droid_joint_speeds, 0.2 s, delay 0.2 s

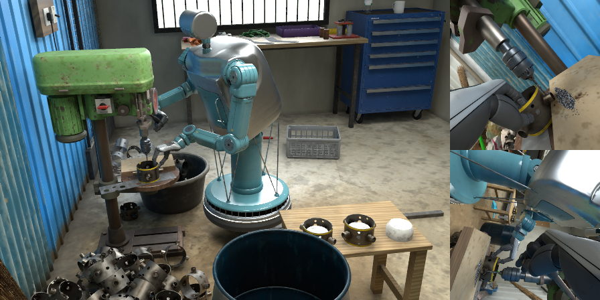R joints -19 40 22 109 -51 77 19, 366 -282 160, 68 58 -45, -49 81 32, 0, tips 14 55 119, 21 45 124, 5 46 124. L joints 28 -2 -73 88 -61 -76 84, 458 -79 55, 47 -2 -88, -88 -5 -47, 0, tips 15 -40 124, 21 -54 125, 4 -55 125. Torso joints 46. Base. Camera 1140 1700 897, -47 -79 -38, -85 52 -4

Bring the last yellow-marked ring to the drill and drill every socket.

[0.01, 0.00, -0.01, -0.02, 0.00, 0.00, 0.00, 1.00, 0.000, 0.000, 0.000, 0.000, 0.000, 0.000, 0.000, 0.000, 0.000, 0.00, 0.00, 0.00, 0.00, 0.00, 0.00, 0.00, 1.00, 0.000, 0.000, 0.000, 0.000, 0.000, 0.000, 0.000, 0.000, 0.000, 0.000, 0.000, 0.000, 0.00]
